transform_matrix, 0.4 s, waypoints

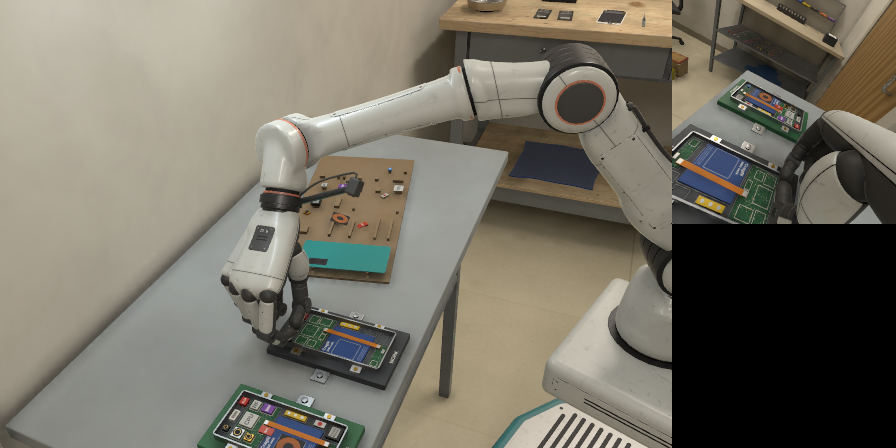R 469 491 23, -15 -3 -99, -24 97 1, 0, tips 24 54 155, 26 79 157, 9 62 97, -14 58 87, -30 57 78. Base. Camera -74 927 706, 58 -58 -57, -74 -67 -5
matrix: -0.958 -0.243 -0.152 0.469 -0.241 0.970 -0.029 0.491 0.155 0.009 -0.988 0.023; gripper: 0.000; thumb: 0.024 0.054 0.155; index: 0.026 0.079 0.157; middle: 0.009 0.062 0.097; ring: -0.014 0.058 0.087; little: -0.030 0.057 0.078
base: 0.000 0.000 0.000

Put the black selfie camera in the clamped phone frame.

matrix: -0.958 -0.243 -0.152 0.469 -0.241 0.970 -0.028 0.491 0.154 0.010 -0.988 0.022; thumb: 0.025 0.056 0.153; index: 0.027 0.077 0.156; middle: 0.009 0.062 0.098; ring: -0.014 0.058 0.086; little: -0.029 0.057 0.079
